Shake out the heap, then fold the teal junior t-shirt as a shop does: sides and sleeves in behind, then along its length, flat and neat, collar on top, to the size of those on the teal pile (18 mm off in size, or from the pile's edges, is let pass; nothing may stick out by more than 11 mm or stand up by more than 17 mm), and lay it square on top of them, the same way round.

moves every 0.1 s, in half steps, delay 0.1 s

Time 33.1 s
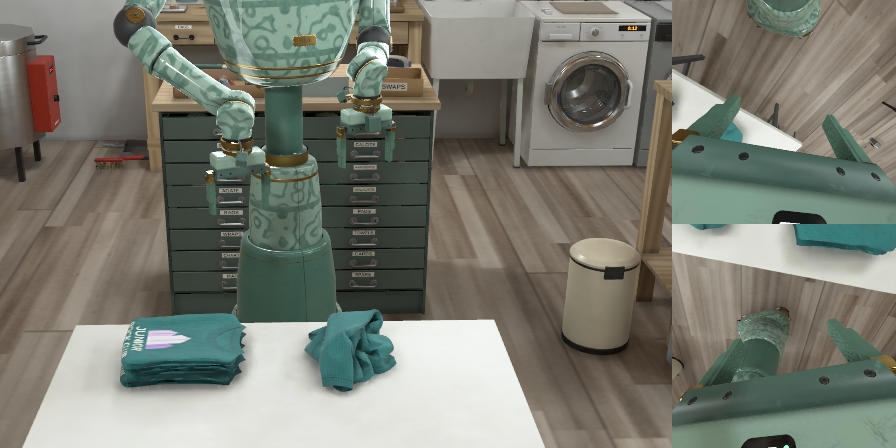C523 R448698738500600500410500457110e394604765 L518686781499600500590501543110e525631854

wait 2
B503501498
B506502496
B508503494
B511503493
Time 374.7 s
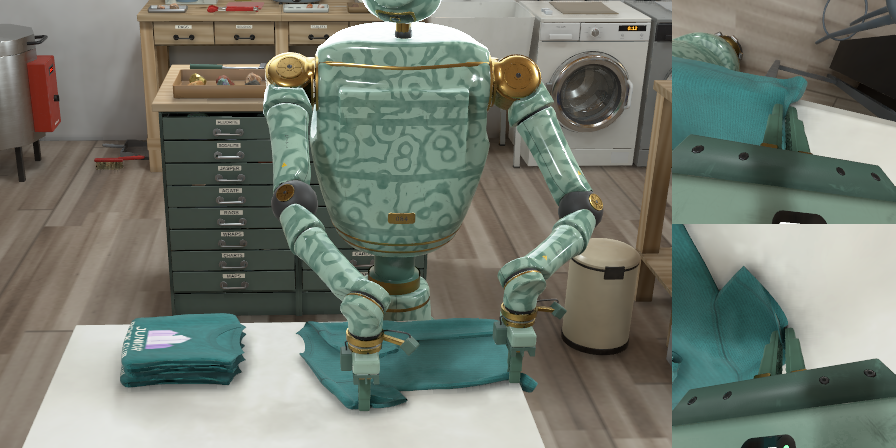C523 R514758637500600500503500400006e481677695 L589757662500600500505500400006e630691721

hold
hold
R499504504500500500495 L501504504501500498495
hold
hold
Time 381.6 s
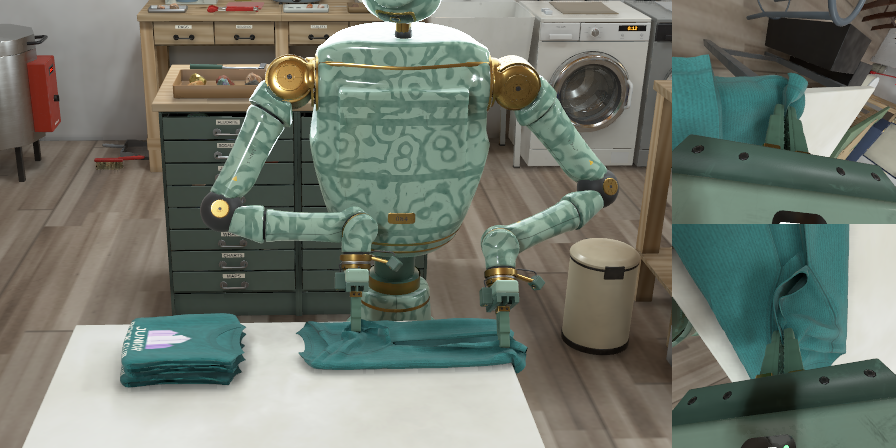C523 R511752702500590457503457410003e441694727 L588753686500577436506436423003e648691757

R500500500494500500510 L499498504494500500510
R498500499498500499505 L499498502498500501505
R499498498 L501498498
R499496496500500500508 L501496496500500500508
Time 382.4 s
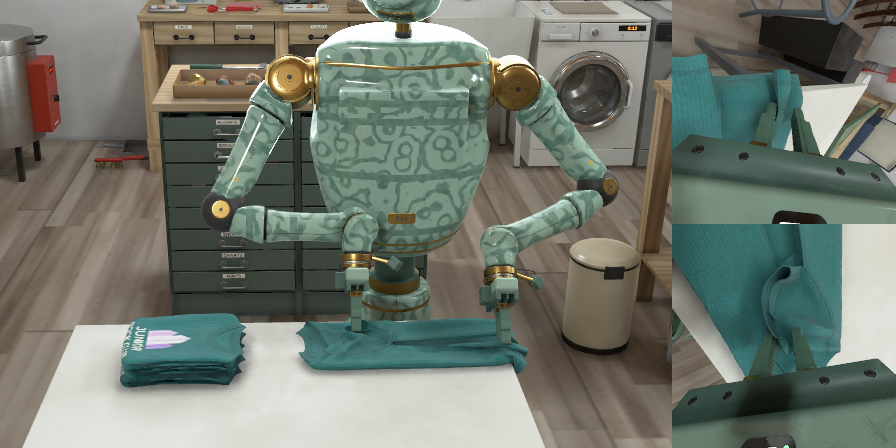C523 R511752701499588453503453412022e441694728 L588752685500574433506433426021e649691759

R500490506502500499500 L499492510
R499488512504500499500 L499490520
R500486516506500502503 L499490527500500500503
R499484518508500500500 L501488529
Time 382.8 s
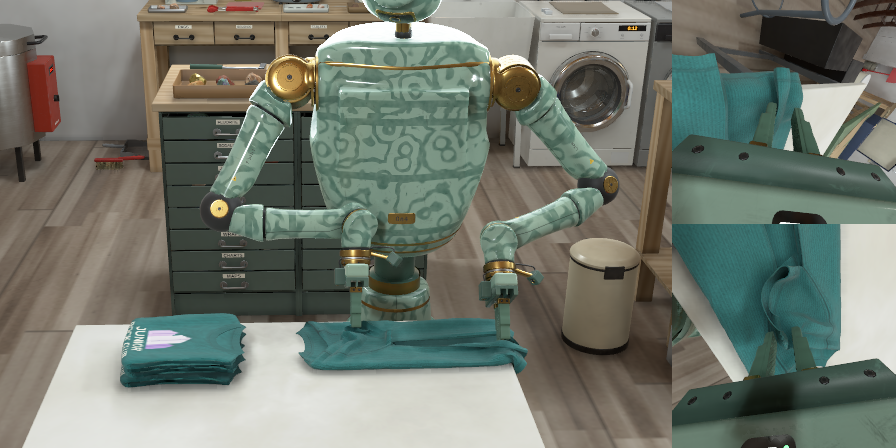C523 R511750702500589455503455411022e440694728 L588750688500574433506433426021e649691760

R500482516508500500500 L501488527
R499488510e502512525 L500492516
Re505524551
Re508530564
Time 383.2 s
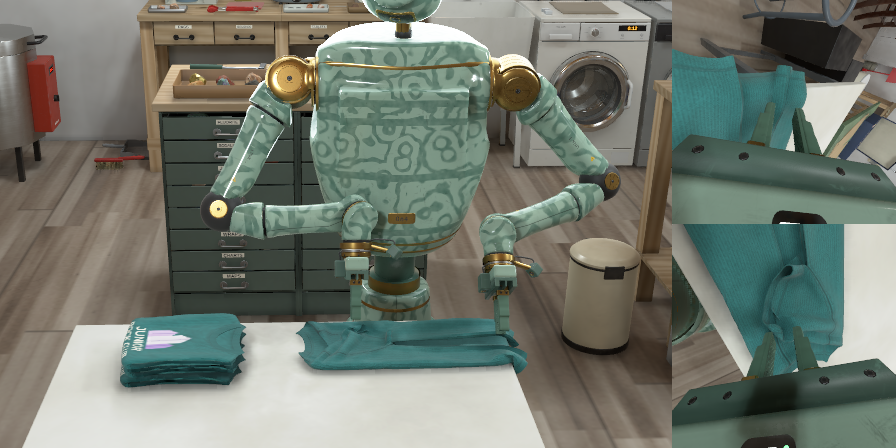C523 R511747705500591459503459409025e440697734 L589748693500574433506433426024e651689763

R500500500500500500500e512528567
R502500501e515526568
Re519522569
R499496504502500501500e518518556 L501498502
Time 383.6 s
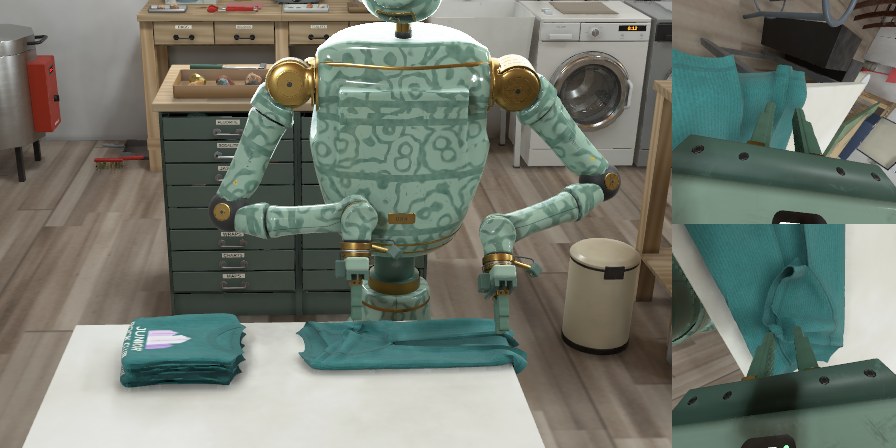C523 R511747705500591459503460409025e443702748 L589748693500575433506433426024e651689763

R498488506504500499500e512510532 L500492508
R500482506506502500505 L499488510500500500505
R499480504508504500500 L498484506
R498480501509504498504 L499482502504500501504
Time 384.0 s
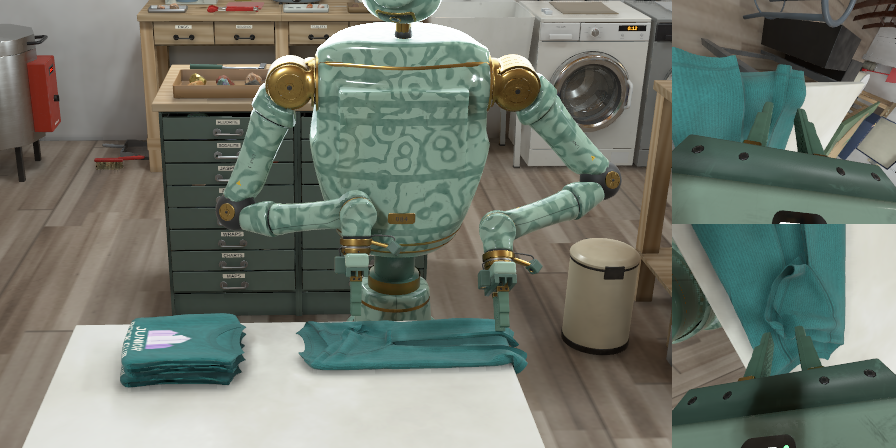C523 R511744706500593464502464407030e446704753 L589746694500575433506433426029e651689764

R496480501509504498500 L500482500506500500500
R496478501509504498504 L500482500508500500504
R494476498510506501500 L499480502512500501500
R492476498510506501503 L497478503515500500503
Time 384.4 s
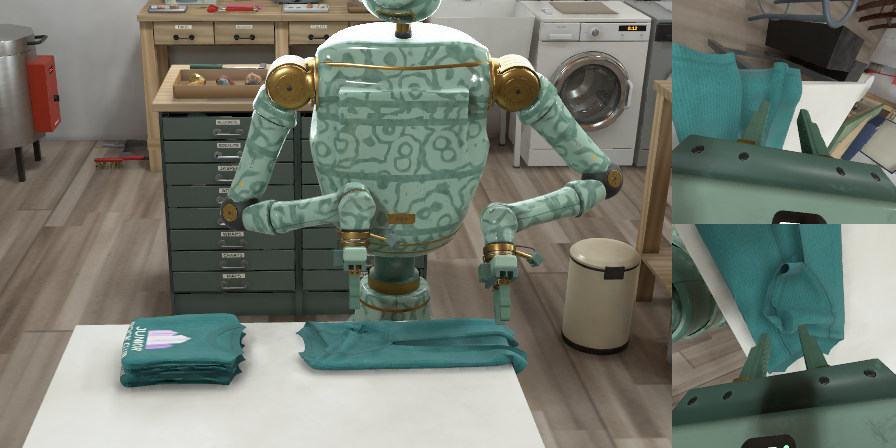C523 R510740706500595469499469405038e448705754 L589743694500578437506437422038e652688763

R492476498511506499500 L498476501516500500500
R489476495511506499504 L498476501521500499504
R487474493511506499500 L499474502523500500500
R486474492511506499504 L498474501525500500504
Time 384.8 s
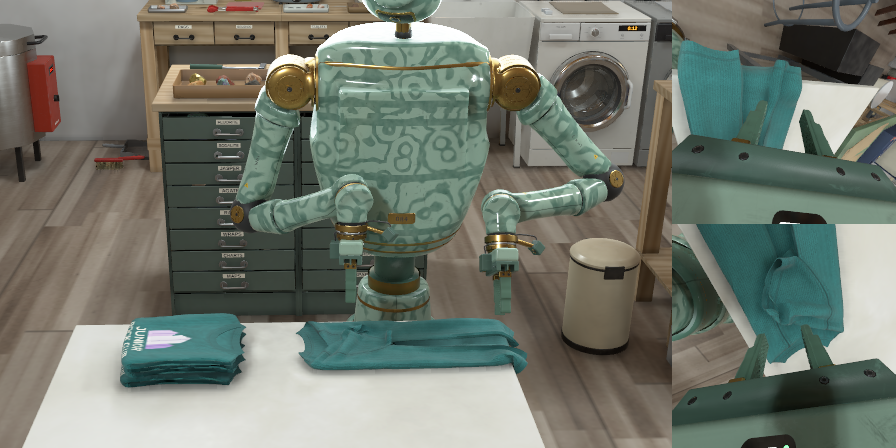C523 R508735705499597477495477403045e453707756 L588738695500586449505449414045e652688760

R486474492513506499500 L498472501525498500500
R488470489511506499504e512502470 L498470501527498499504
R487470486511506499500e441472402 L498470501531500500500
R479472484512508501503e411450374 L496468501533500500504
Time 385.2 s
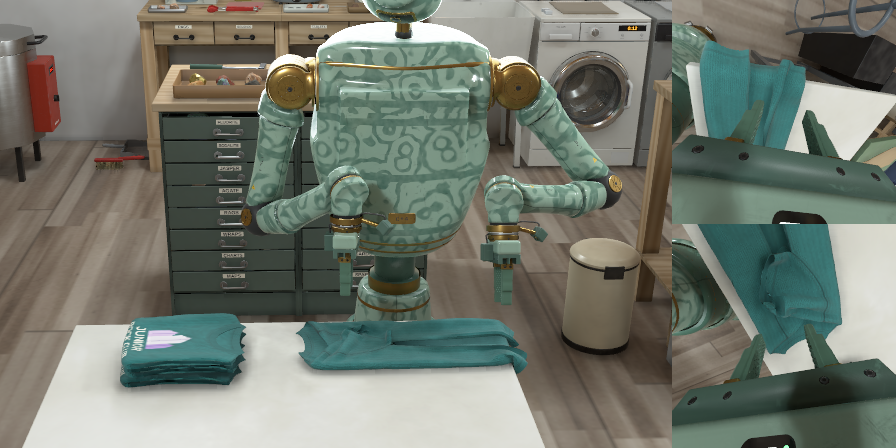C523 R506728703500599486490486402053e454707749 L588731695500595468506468405053e648691752

R473470485516508500500e420440384 L496466501533500500500
R477468484517508498504e438440403 L498464501535500499503
R480466482517508498500e449438419 L498462499535498499500
R483472485513508499500e464448441 L499468498531498500500
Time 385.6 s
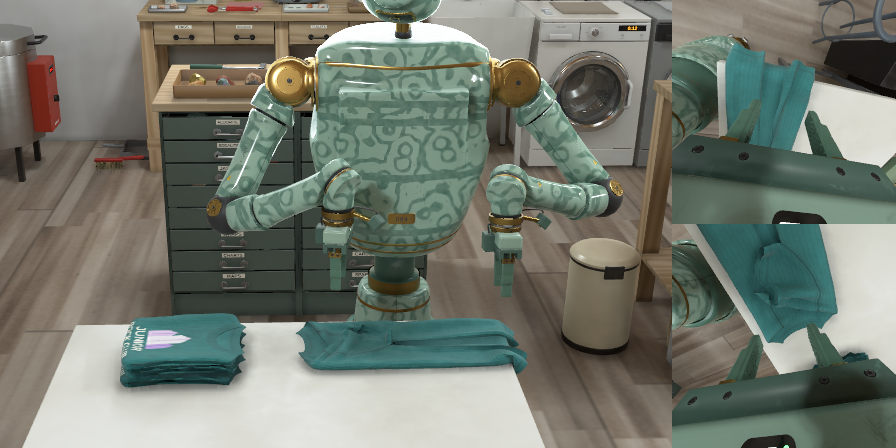C523 R501722700500600495485495401060e443698732 L587724695500599489505489401060e646690741

R489486493 L500484500
R496496501
R499498502502500501500 L501498504
hold
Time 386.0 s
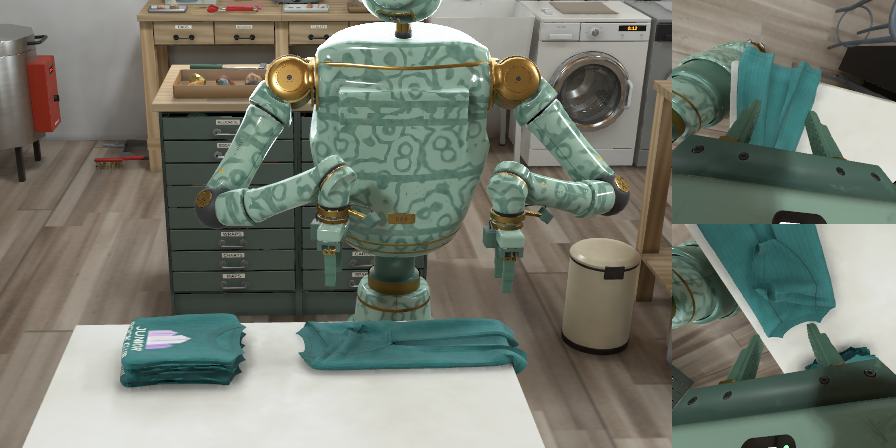C523 R499720698500600499482499402060e438691725 L587721695500600499506499400060e647686732

hold
hold
R515516500500484500493e514510504
R528532497500468500486e524518504
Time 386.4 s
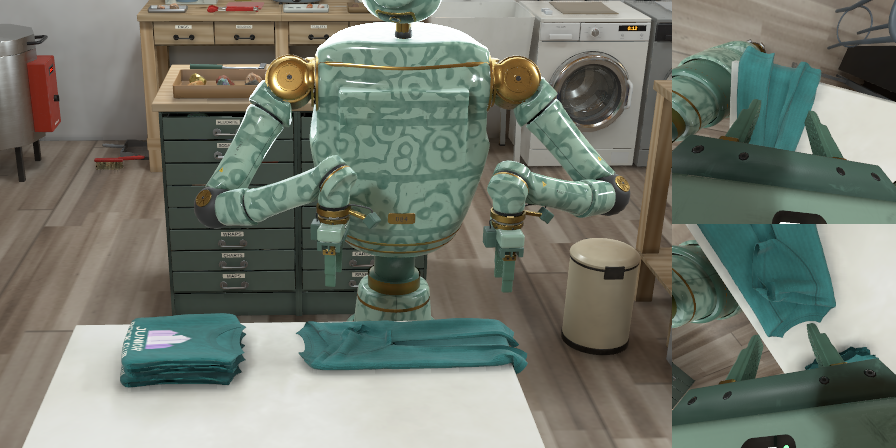C523 R500720698500600500483500401060e438691724 L587721695500600500506500400060e647685732

R533538494500462500500e528520505
R531536493498462499493e528518505
R529534493498464499500e526516505
R528534495500468500493e522514502
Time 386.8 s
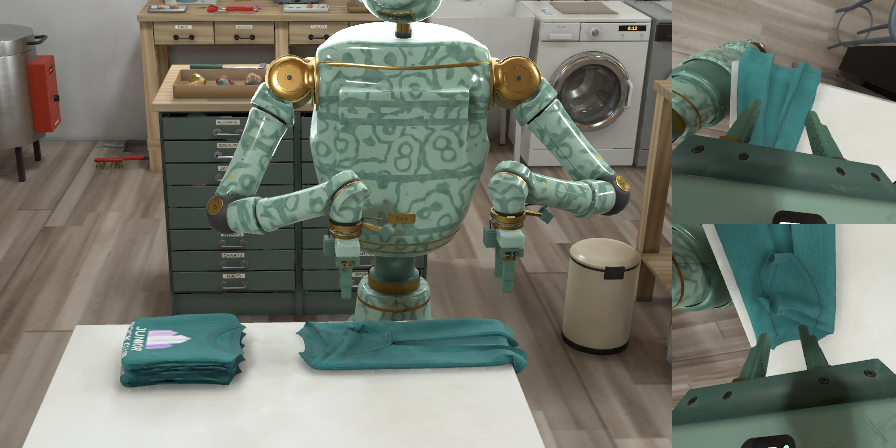C523 R507729696500600500514500401039e445695725 L587721695500600500506500400060e647685732

R526532494501470498500e525516508
R524532496499470498493
R521530497498474499500
R519530497498476499492
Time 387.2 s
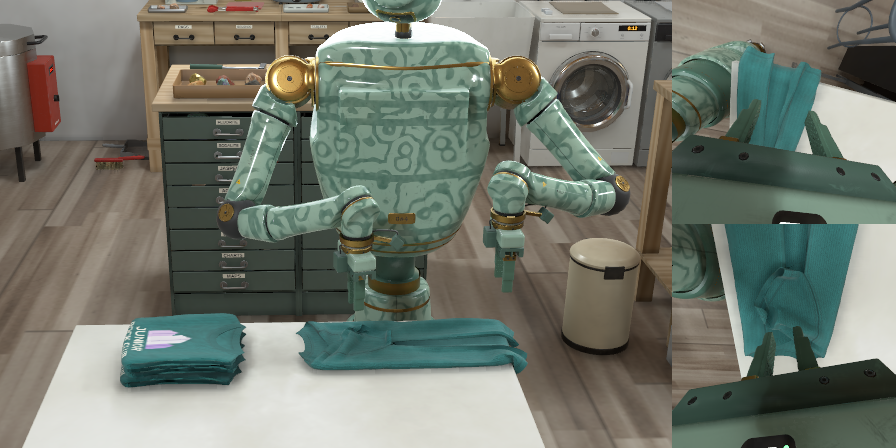C523 R512735695500600500532500405025e449698726 L587721695500600500506500400060e647685732

R517530496500478500500
R517530496500482500493 L500500500
R515528498500484500500
R511526499498486499497
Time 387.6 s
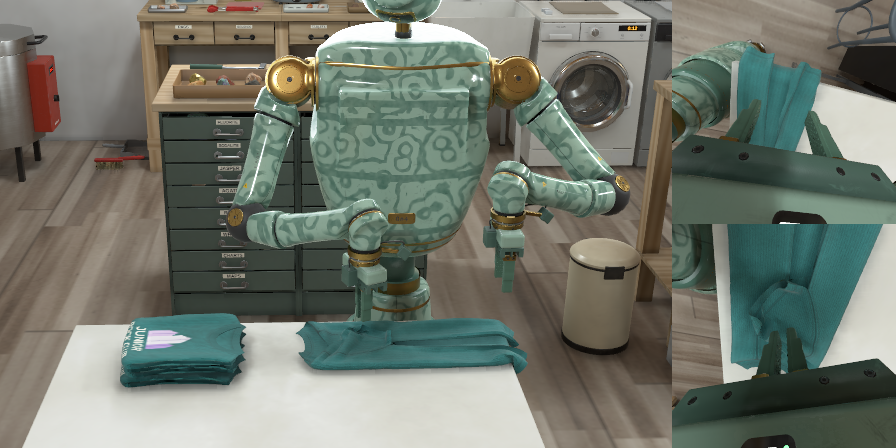C523 R515742694500600500546501411010e454700728 L587721695500600500506500400060e647685732

R506526500498490499500
R504526499500494500495
R504526499501496498500
R502526501
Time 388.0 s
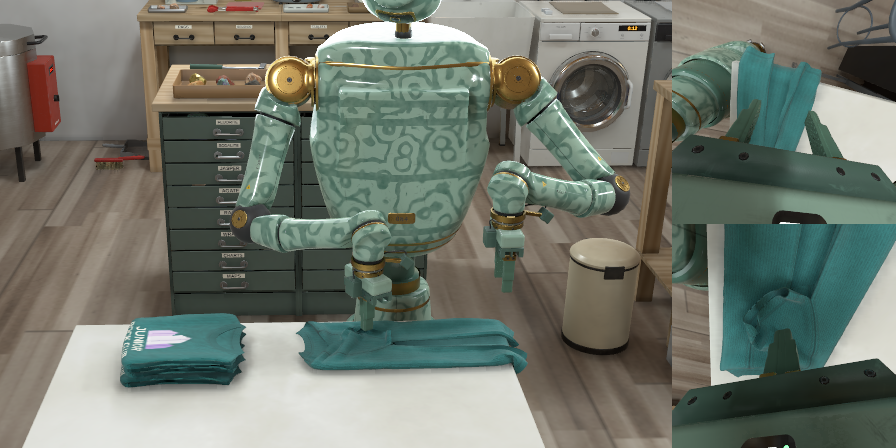C523 R517749694500600500553500415000e456702730 L587721695500600500506500400060e647685732

R499526502
R499526502
R500524500
R500520500500500500510
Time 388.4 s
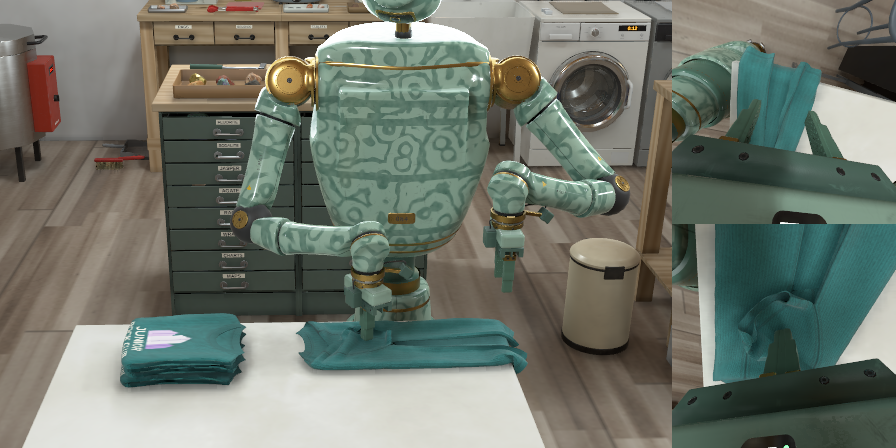C523 R517754694500600500553500415000e456702731 L587721695500600500506500400060e647685732

R499514502500500500506
hold
R497500503501500502506
R496500507503500503515
